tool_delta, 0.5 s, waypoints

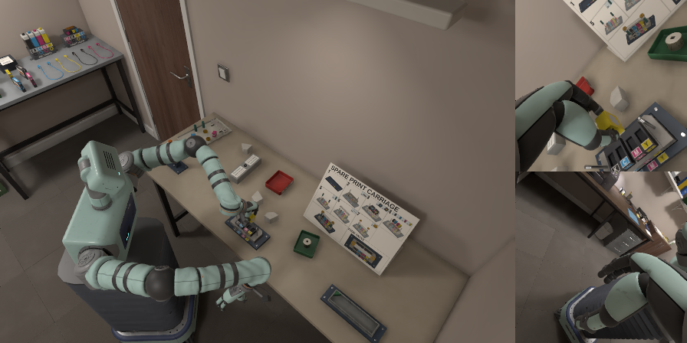R -97 1134 411, 0 100 1, -95 0 -32, 63, tips 13 2 105, 18 77 106, 3 77 105. L -40 1169 791, 0 100 0, -69 0 -73, 12, tips 13 -21 104, 13 -53 106, 5 -37 53. Base. Camera 1314, -1 74 67, 100 1 0

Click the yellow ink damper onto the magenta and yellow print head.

R500500500500500500501t500499500i500500500m500500500 L503500549500500500488t501487496i501512496m500500501 B500500500
